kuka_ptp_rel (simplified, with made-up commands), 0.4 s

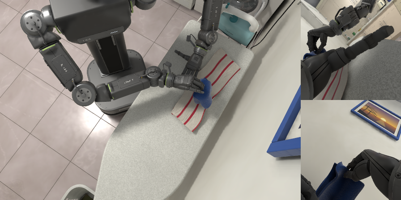R joints 60 -9 -92 83 -45 -38 103, 444 333 1025, 49 73 -48, 27 39 88, 5, tips 14 25 106, 18 43 106, 3 43 106, -10 37 101, -23 72 93. L joints 69 105 -113 122 7 22 49, 336 323 897, 32 -33 -89, -62 64 -46, 81, tips 103 -3 28, 22 -120 82, 4 -129 86, -15 -122 82, -34 -103 72. Torso joints 734. Camera 693 37 2003, -25 8 -96, 31 95 -1

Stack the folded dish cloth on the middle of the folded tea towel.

R: PTP_REL {A1 -4.53, A2 -5.91, A3 1.86, A4 -4.64, A5 -2.30, A6 0.41, A7 -3.33}
R: GRIP(0.0)
L: PTP_REL {A1 -0.12, A2 -0.03, A3 0.22, A4 0.14, A5 -0.12, A6 -0.20, A7 0.21}
